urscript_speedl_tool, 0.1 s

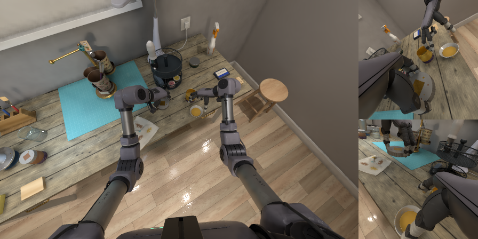R 113 657 351, -26 91 -32, -81 -3 59, 96, tips 15 -12 123, 26 103 125, 5 106 126, -11 40 66, -27 38 60. L -94 604 331, 0 100 0, -67 0 -74, 67, tips 15 -6 124, 24 -87 125, 5 -89 125, -12 -43 56, -28 -40 51. Base. Camera 754, 0 93 36, 100 0 0

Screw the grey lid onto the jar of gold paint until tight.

speedl(in_tool([-0.069, 0.075, -0.051, -0.38, 0.40, 0.42]), a=5) # right
rq_move(0) # right
set_thumb([0.000, 0.000, 0.000]) # right
set_index([0.000, 0.000, 0.000]) # right
set_middle([0.000, 0.000, 0.000]) # right
set_ring([0.000, 0.000, 0.000]) # right
set_little([0.000, 0.000, 0.000]) # right
speedl(in_tool([0.000, 0.000, 0.000, 0.00, 0.00, 0.00]), a=5) # left
rq_move(117) # left
set_thumb([0.000, 0.000, 0.000]) # left
set_index([0.000, 0.000, 0.000]) # left
set_middle([0.000, 0.000, 0.000]) # left
set_ring([0.000, 0.000, 0.000]) # left
set_little([0.000, 0.000, 0.000]) # left
set_base([0.000, 0.000, 0.00])
